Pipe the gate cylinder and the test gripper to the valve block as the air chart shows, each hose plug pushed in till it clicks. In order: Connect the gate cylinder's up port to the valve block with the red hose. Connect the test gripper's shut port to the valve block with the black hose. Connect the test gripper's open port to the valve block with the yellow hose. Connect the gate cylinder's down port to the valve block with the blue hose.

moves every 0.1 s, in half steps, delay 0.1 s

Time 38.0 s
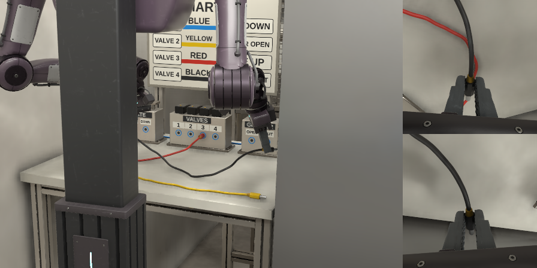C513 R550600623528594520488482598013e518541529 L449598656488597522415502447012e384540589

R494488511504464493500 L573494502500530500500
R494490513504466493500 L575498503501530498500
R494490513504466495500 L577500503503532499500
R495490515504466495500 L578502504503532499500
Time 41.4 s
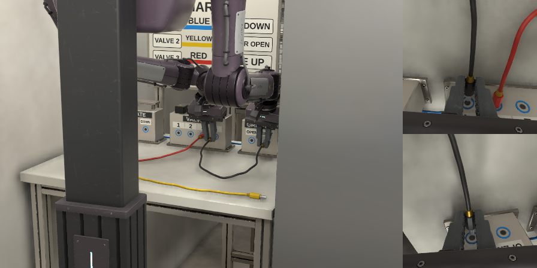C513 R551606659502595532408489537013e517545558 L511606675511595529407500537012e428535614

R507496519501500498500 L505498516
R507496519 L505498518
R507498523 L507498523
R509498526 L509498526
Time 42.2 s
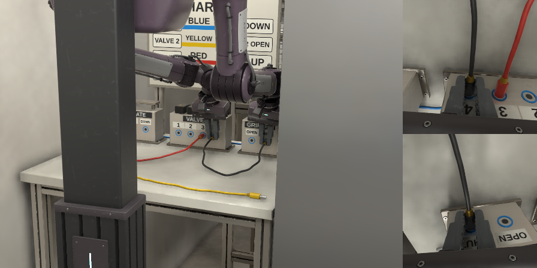C513 R554606664502595530407490536013e521543565 L513606680510596527407499538012e435531618

R501498509 L503498511
R497498501 L499498504
R495498496 L497498497
R496498494 L495498496
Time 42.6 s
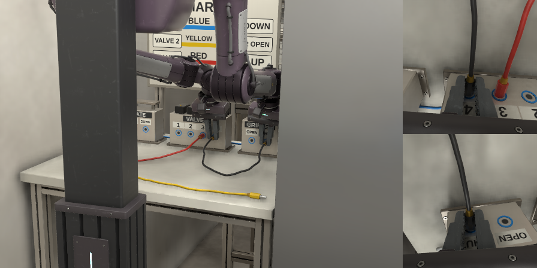C513 R554606664502595531407490536013e520544564 L513606680511595528407500537012e433532617

L495498496
hold
hold
hold
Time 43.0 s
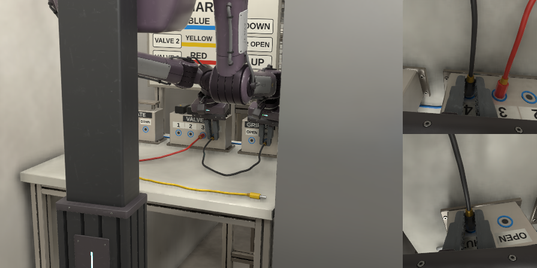C513 R554606664502595532407490536013e520544562 L513606680512595529407500537012e432533617

R497498497 L496498499
R496498499500500500521 L498498499500500500521
R498498499
hold
hold
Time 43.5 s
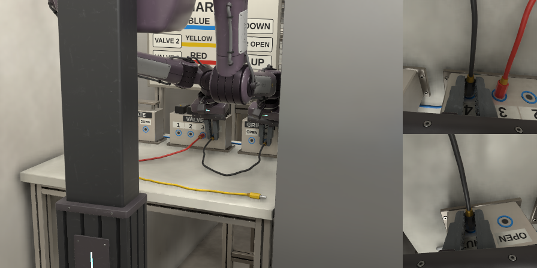C513 R554606664502595532407490536013e520544563 L513606680512595529407500537012e432533617

hold
hold
R496496499 L496496499
R496484494 L496484494
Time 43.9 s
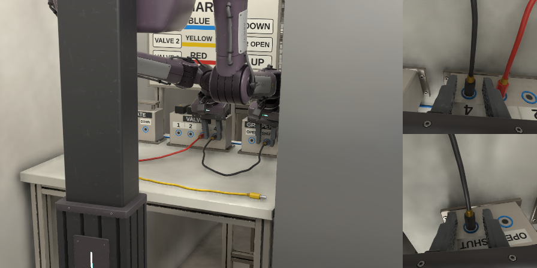C513 R554606664502595532407490536034e520544563 L513606680512595529407500537033e432533617

R496472486 L488470490
R494456467498508499500 L471452485502496494500
R494450448496516501500 L451444482504490489500
R492466439496526501500 L427456491504482482500
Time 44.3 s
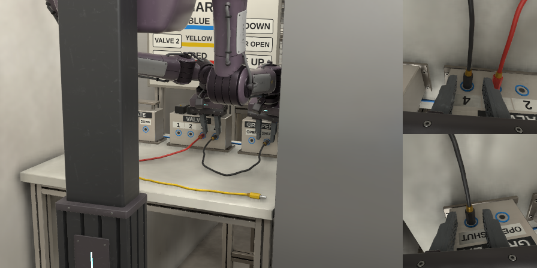C513 R553601661503595531408490538034e517544559 L511600678513595529407501536033e427536614

R492488434494532500500 L409472502505478477500
R494500433494534500500 L403482509507476473500
R495502436493536502500 L403486509507474473500
R493502435493536502500 L405490501506472475500
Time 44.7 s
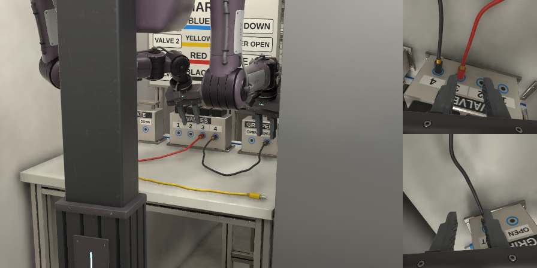C513 R552597647509596526419492558034e515545547 L493593678523590536404516523033e408542603

R494502433494534500500 L410494492503472476500e435502429
R494502433494534500500 L416498480503472476500
R494502433493536502500 L422504469503470478500
R494502433491536501500 L430512455500468481500
